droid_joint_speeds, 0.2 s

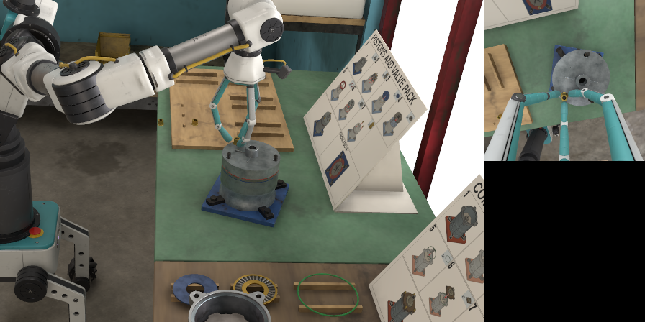R joints 149 65 -108 80 -77 111 -32, 586 -429 130, -1 0 -100, -69 -72 0, 20, tips 0 -16 199, 14 8 199, -14 8 199. Torso joints 122. Base. Camera 352 -1747 908, 16 83 -53, 99 -13 9

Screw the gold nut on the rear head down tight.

[-0.09, 0.01, 0.13, 0.01, -0.06, 0.04, -2.22, 0.89, 0.000, 0.000, 0.000, 0.000, 0.000, 0.000, 0.000, 0.000, 0.000, 0.002, 0.000, 0.000, 0.00]
